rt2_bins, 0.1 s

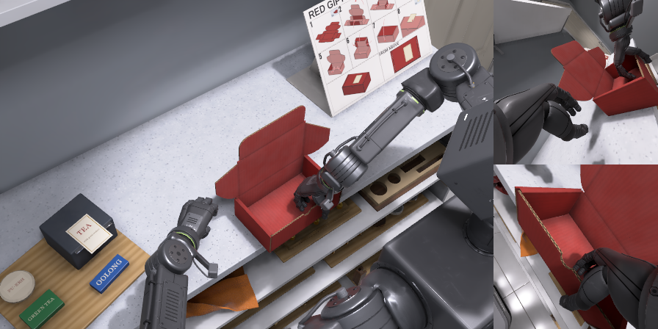R 422 -40 872, -24 -7 -97, 92 31 -25, 48, tips 13 9 104, 18 69 105, 3 70 105, -11 71 102, -23 72 92. L 495 202 956, 30 -40 -87, -50 71 -50, 24, tips 13 -21 105, 18 -57 105, 4 -57 105, -10 -58 102, -24 -59 92. Base. Camera -92 536 2021, 49 -36 -79, -59 -81 1

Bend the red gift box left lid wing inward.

0 128 128 128 128 128 128 84 128 128 128 128 128 128 128 128 128 128 128 128 128 128 128 137 119 126 119 120 142 178 128 128 128 128 128 128 128 128 128 128 128 128 128 128 128 128 128 128
